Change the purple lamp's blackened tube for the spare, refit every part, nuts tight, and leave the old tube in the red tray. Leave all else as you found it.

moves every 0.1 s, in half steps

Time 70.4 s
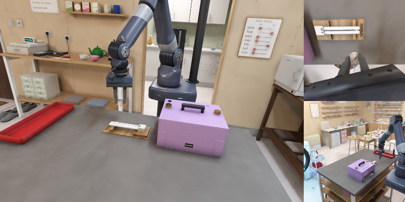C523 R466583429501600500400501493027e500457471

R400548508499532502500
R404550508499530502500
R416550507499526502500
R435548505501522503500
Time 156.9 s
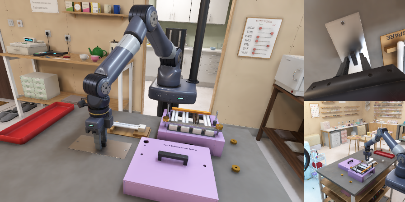C523 R460603379500600500518500598034e491491437

hold
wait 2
R501478503
R501458503
R509446505
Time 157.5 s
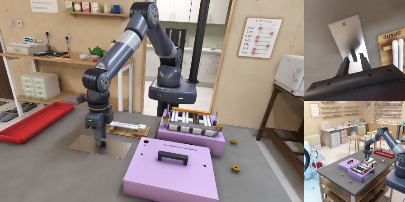C523 R460597379500600500518500598034e491489438

R520446510
R544444520
R567446532
R582448537
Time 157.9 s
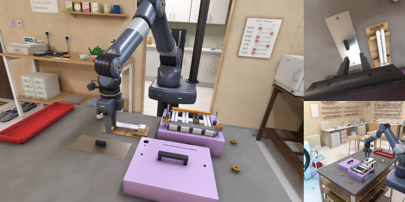C523 R471586384500600500518500598034e498478444

R586452539
R587456540
R587460540
R587462542
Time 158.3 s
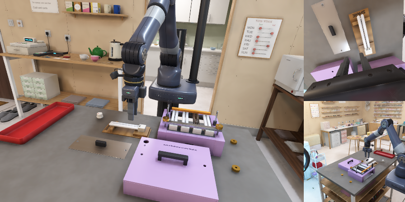C523 R490577393499600500518500598034e509465453

R588462543
R591464542
R589464541
R589466541
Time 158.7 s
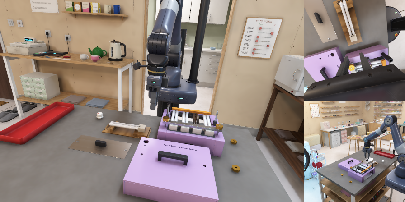C523 R509569401499600500518500598034e520457463

R589468541
R591468542
R591470542
R591472542
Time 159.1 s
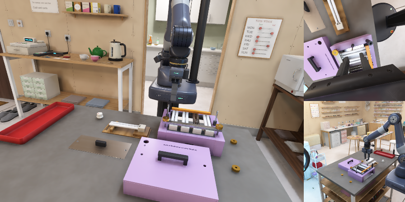C523 R529563410499600500518500598034e528451474

R591474542
R582478537
R571484532
R551494524
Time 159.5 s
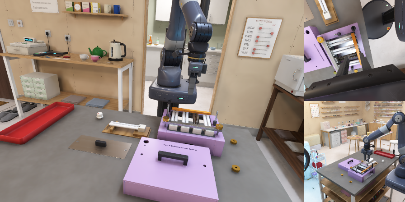C523 R546559418499600500518500598034e533448482

R534502517
R516502508
hold
hold
hold
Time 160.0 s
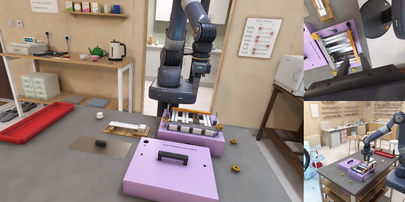C523 R549560420500600500518500598034e534448483

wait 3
R497500501
hold
R497500501
hold
hold
R498518499
R497538501
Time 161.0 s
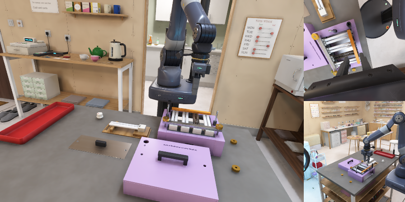C523 R549561419500600500518500598034e534448482

R497554501
R499564502
R499568502
R499562502
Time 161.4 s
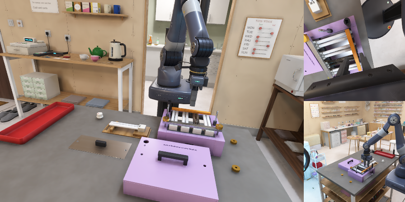C523 R549574419500600500518500598034e537452472

R499548502
R499532502
R499516502
hold
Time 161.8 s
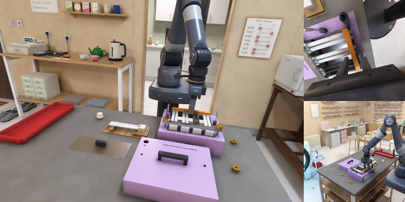C523 R549582419500600500518500598034e538455466

hold
R497498501500500500473
hold
hold
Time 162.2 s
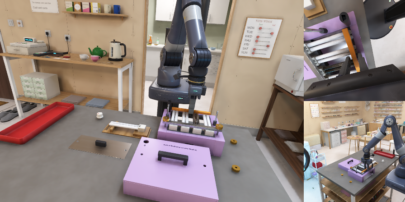C523 R549582419500600500518500598020e538455466

hold
hold
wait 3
R500496500
R500492500
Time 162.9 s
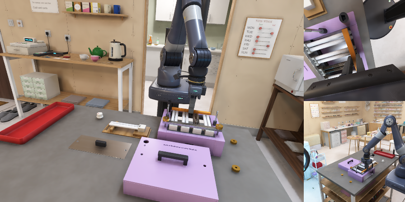C523 R549582419500600501518500598013e538455466

R498486499
R498482499
R499488502
R499496502
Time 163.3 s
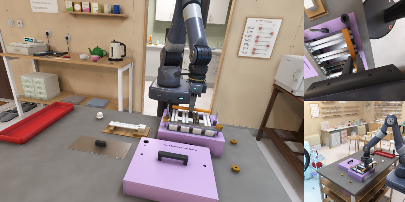C523 R549580419500600500518500598013e537454468

hold
hold
R499478502
R499456502
R498440504
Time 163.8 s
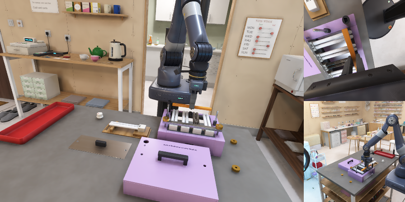C523 R549576419500600500518500598013e537452472

R492438503
R470442505
R445450510
R420460516
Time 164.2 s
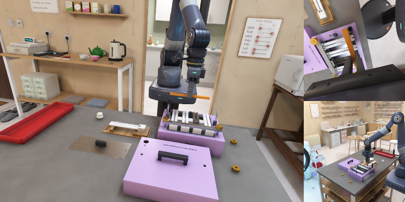C523 R543563420500600500518500598013e533448482

R403470518
R395484521
R395496521
R395510521
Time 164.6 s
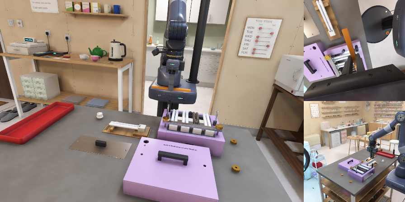C523 R522559424501600500518500598013e527447488

R398524520
R403540518
R410554517
R423572515
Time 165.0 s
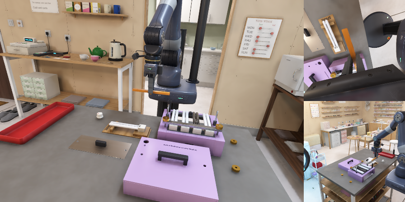C523 R501567428500600500518500598013e520448483

R437584513
R453594510
R465600507
R479594505
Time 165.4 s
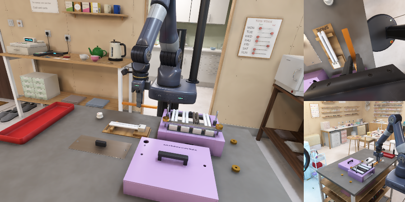C523 R490587430500600500518500598013e509456468

R490580502
R496560503
R499542502
R499520502498500499500
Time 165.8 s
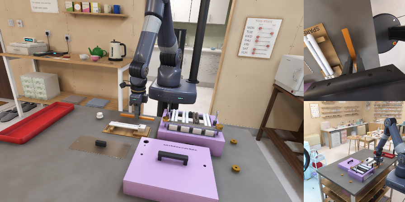C523 R489601430500600500518500598013e503464458

hold
hold
R502498501
hold
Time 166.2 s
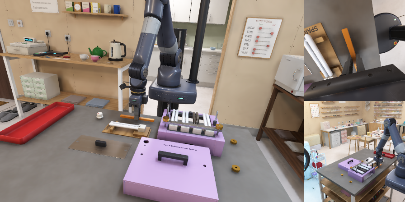C523 R489601430500600500518500598013e502464457

hold
hold
R502498501
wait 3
R499502502
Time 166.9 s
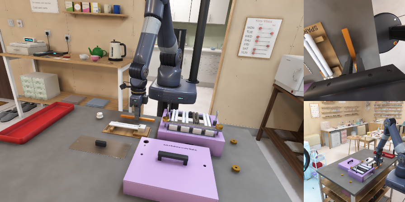C523 R489601430500600500518500598013e503464457

R499504502
R499504502
R500504500
R500504500
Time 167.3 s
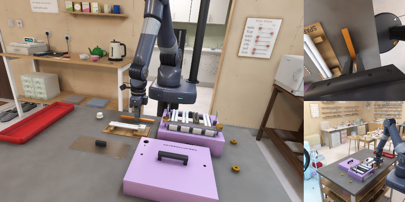C523 R489602430500600500518500598013e502465457

R500506500
R499506502
R499500502
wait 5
R502500501500500500521
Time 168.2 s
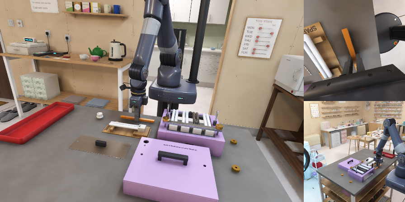C523 R489602430500600500518500598013e502465456

hold
hold
R499498502
hold
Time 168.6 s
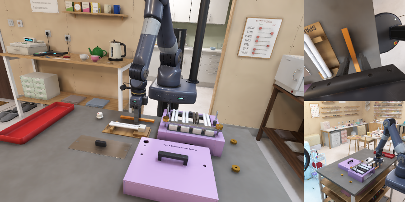C523 R489602430500600500518500598034e502465456

hold
hold
hold
hold
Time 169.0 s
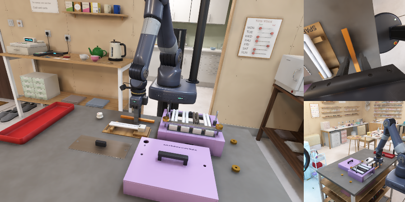C523 R489602430500600500518500598034e502465456

R500478500
R501456498500502500500
R511446488500510500500
R523448473500520500500
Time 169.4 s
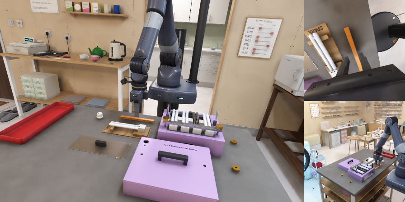C523 R490594428500600500523500597034e506460461

R532452460500530500500
R537456454500536500500
R539462450500538500500
R540466448500538500500
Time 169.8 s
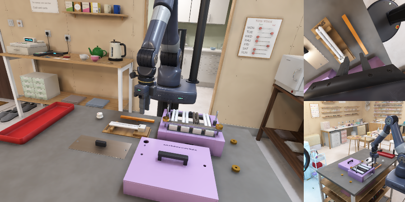C523 R498585418500600500548500588034e513457464

R540468448500538500500
R539468450500538500500
R539468450500538500500
R539470450500538500500
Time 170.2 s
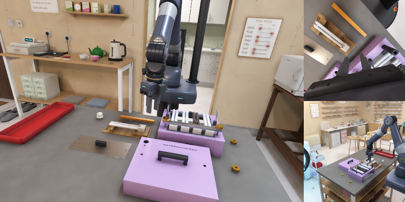C523 R507578406499600500570500571034e519457462

R539470450500538500500
R539468450498538499500
R539466450498538499500
R537466454500536500500
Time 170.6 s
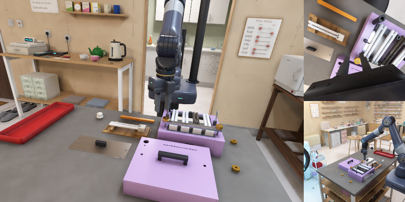C523 R516571395500600500588500548034e523458460

R526470466500526500500
R517474480498516499500
R506484492498508499500
hold
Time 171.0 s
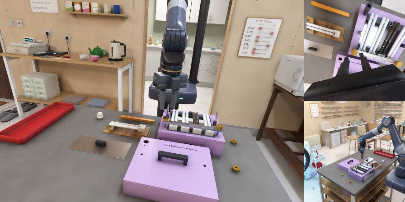C523 R519566391500600500592500538034e525458459

R499500502
hold
hold
hold
hold
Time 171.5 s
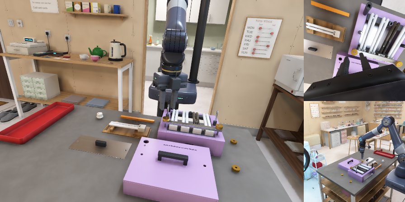C523 R519567391500600500592500539034e525458459

R499498502
hold
hold
R498514504
R496530503
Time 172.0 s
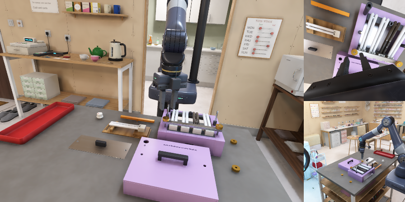C523 R519567391500600499592500539034e525459459

R497544501
R499548502
R501540503
R499526502
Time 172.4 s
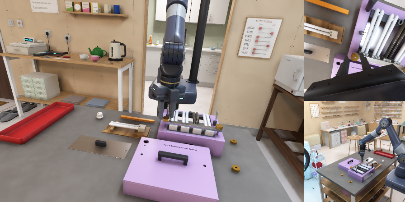C523 R519577391500600500592500539034e524462454

R499514502
hold
hold
R499498502500500500475
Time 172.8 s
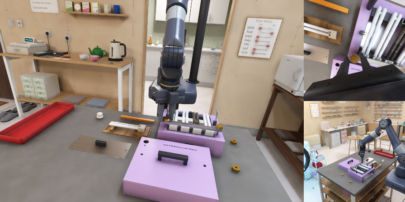C523 R519579391500600500592500539034e524463453

R499498502
hold
hold
hold
hold
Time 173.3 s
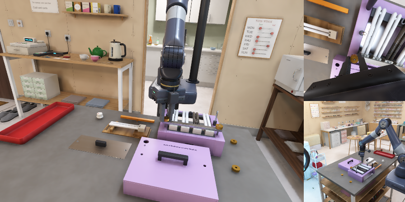C523 R519579391500600500592500539024e524463453

R499498502500452500500
R499498502500402500500
R499498502501382498500
R499498502501382498500
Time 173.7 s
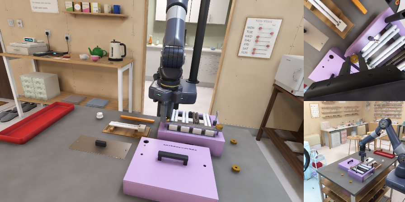C523 R519579391500600500557500582024e524463453

R499498502501380498500
R499498502500380500500
R499498502500380500500
R499498502500380500500
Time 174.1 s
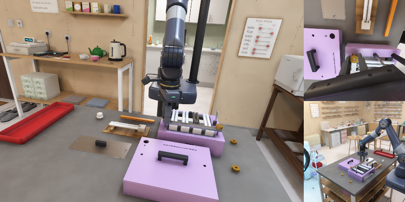C523 R519579391500600499472500596024e524463453

R498498504502380501500
R498498504502382501500
R498498504503380499500
R498498504502380501500
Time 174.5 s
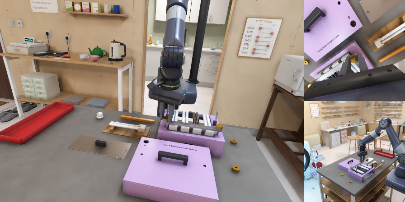C523 R519579391500600500408500539024e524463452

R498498504500382500500
R498498504500380500500
R498498504500380500500
R498498504500380500500
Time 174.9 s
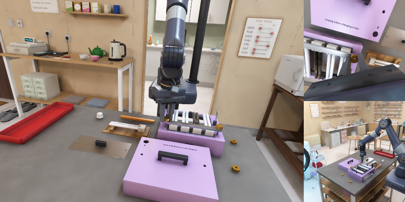C523 R519579391500600500411500454024e524463453

R498498504500380500500
R498498504502382501500
R496498503502382501500
R496498503501382498500
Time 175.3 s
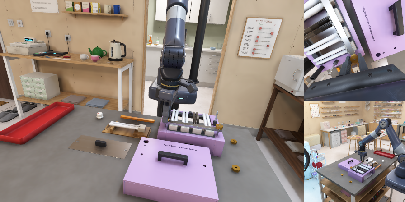C523 R519579391500600500480500402024e524463453

R496498503501380498500
R496498503500378500500
R496498503500380500500
R496498503500388500500
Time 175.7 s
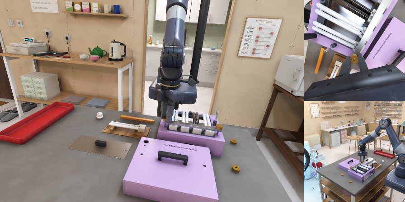C523 R519579391500600500563500423024e524463453

R496498503500430500500
R497498501499474502510
R497498501499496502508
hold
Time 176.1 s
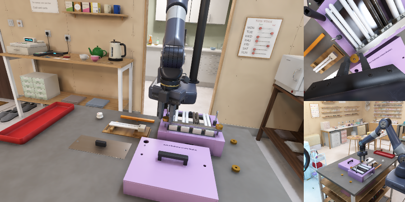C523 R519579391500600500584500446032e524463453

hold
R499498502500508500500
R499498502500550500500
R499498502500594500500
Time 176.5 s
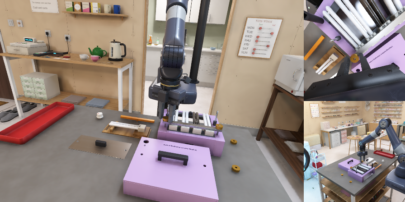C523 R519579391500600500575500434032e524463453

R499500502500614500500
R499500502498620499500
R499498502499620502500
R499498502499620502500
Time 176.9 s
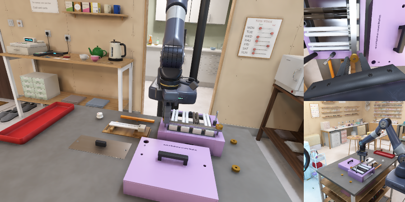C523 R519579391500600500498500400032e524463453

R501500503500618500500
R501498503500618500500
R499498502500620500500
R499498502500620500500
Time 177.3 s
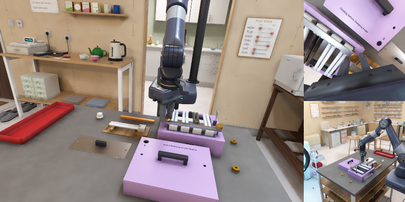C523 R519579391500600500422500438032e524463453

R499500502500620500500
R499500502499620502500
R499498502499618502500
R499498502500620500500
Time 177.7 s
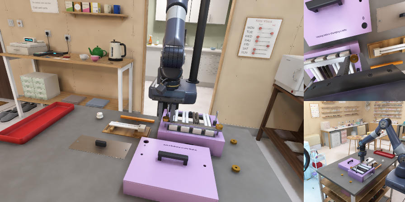C523 R519579391500600500401500511032e524463453

R499498502500618500500
R499500502500618500500
R499498502499618502500
R499498502499620502500
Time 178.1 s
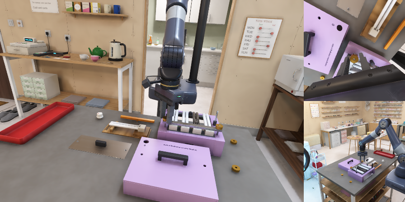C523 R519579391500600501445500584032e524463452

R499498502497620501500
R499500502498620499500
R499498502500620500500
R499498502500618500500
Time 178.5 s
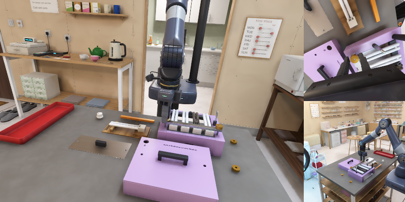C523 R519579391500600500542500591032e524463453

R501500503499618502500
R499500502499612502500
R499498502500568500500
R499498502500526500487
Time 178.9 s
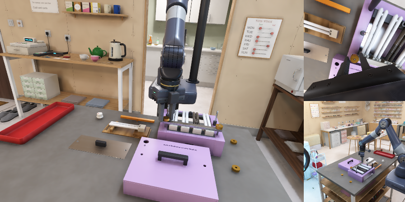C523 R519579391500600500592500540032e524463453

hold
hold
hold
hold
hold
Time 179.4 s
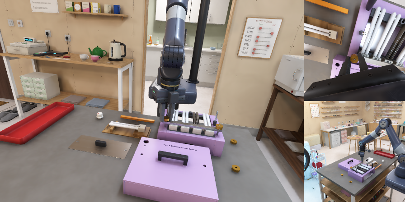C523 R519579391500600500592500538025e524463453

R499498502500452500500
R499498502500402500500
R499498502501382498500
R499498502501380498500
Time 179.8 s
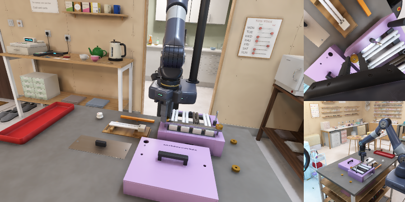C523 R519579391500600500547500588025e524463453

R499498502501382498500
R499498502501380498500
R499498502501382498500
R499498502501380498500
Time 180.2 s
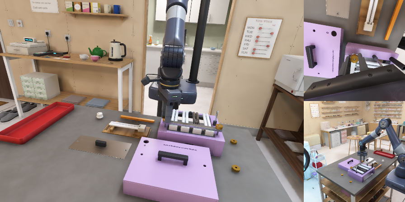C523 R519579391500600500462500593025e524463453

R498498504500380500500
R498498504500380500500
R498498504500380500500
R498498504500380500500
